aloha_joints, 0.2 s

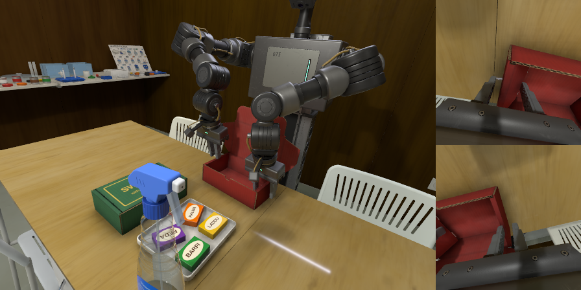R joints 99 8 -118 84 -66 26 -8, 504 -93 81, -25 4 -97, -11 -99 -1, 18. L joints 93 6 -121 72 -69 25 -31, 529 122 36, -25 3 -97, -12 -99 0, 52. Torso joints 672. Base. Camera 1119 316 457, -76 -50 -42, -57 82 7
[1.627, 0.101, -2.106, 1.265, -1.209, 0.432, -0.534, 0.47, 1.724, 0.140, -2.060, 1.466, -1.146, 0.458, -0.134, 0.17, 0.672, 0.000, 0.000, 0.000]

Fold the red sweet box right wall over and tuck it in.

[1.615, 0.108, -2.122, 1.245, -1.203, 0.435, -0.560, 0.47, 1.708, 0.129, -2.074, 1.445, -1.143, 0.454, -0.141, 0.17, 0.671, 0.000, 0.000, 0.000]
